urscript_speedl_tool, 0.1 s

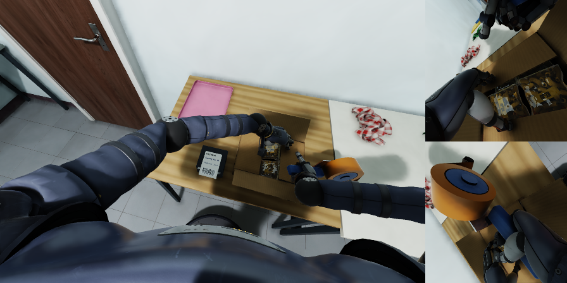R 349 585 259, 22 23 95, 34 89 -29, 0, tips -8 19 122, 19 32 84, 6 29 78, -8 24 74, -19 27 72. L 277 669 355, 10 99 12, -99 10 6, 96, tips 16 9 123, 21 -106 124, 4 -106 125, -13 -107 121, -28 -104 102. Base. Head 7 60. Camera 757, 0 87 50, 100 0 0

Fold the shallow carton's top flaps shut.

speedl(in_tool([0.009, -0.054, -0.222, 0.36, -0.09, -0.01]), a=5) # right
rq_move(255) # right
set_thumb([0.000, 0.000, 0.000]) # right
set_index([0.000, 0.000, 0.000]) # right
set_middle([0.000, 0.000, 0.000]) # right
set_ring([0.000, 0.000, 0.000]) # right
set_little([0.000, 0.000, 0.000]) # right
speedl(in_tool([0.000, 0.000, 0.000, 0.00, 0.00, 0.00]), a=5) # left
rq_move(0) # left
set_thumb([0.000, 0.000, 0.000]) # left
set_index([0.000, 0.000, 0.000]) # left
set_middle([-0.003, -0.005, 0.011]) # left
set_ring([0.000, 0.000, 0.000]) # left
set_little([0.000, 0.000, 0.000]) # left
set_base([0.000, 0.000, 0.00])
set_head([0.00, 0.00])
